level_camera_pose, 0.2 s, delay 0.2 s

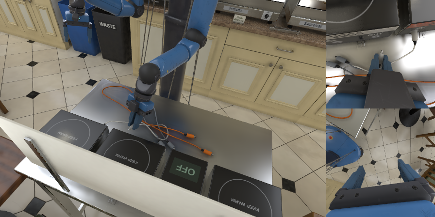R -386 497 913, -16 98 -14, -90 -20 -38, 94. L -76 624 494, -25 92 -31, -77 0 63, 14. Base. Camera 680, 5 73 69, 100 -7 0
R403624478484598486410480462094 L481656374475592469423500563014 B500500500

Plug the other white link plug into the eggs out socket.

L480658372484592463408500539000
